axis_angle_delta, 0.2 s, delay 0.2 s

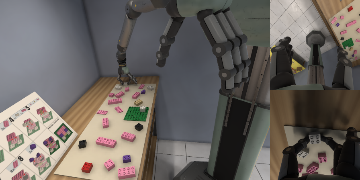R 86 -789 29, 0 0 -100, -76 65 0, 27, tips 0 -23 145, 23 91 139, 0 21 146, -23 91 138. L 440 51 452, 0 0 -100, 0 -100 0, 126, tips 0 76 145, 23 -74 147, 0 -74 147, -23 -74 147. Base. Camera 673 204 555, -50 -73 -46, -79 60 -11

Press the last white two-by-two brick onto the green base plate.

right position: 0.1 0.2 1.2; gripper: 1.2; thumb: 0.0 0.9 -0.3; index: 0.0 -0.9 0.5; middle: 0.0 -1.3 -0.4; ring: 0.0 -0.9 0.5
left position: 0.0 0.0 0.0; rotation: -0.61 0.79 0.12 0.1
base: 0.0 0.0 0.0
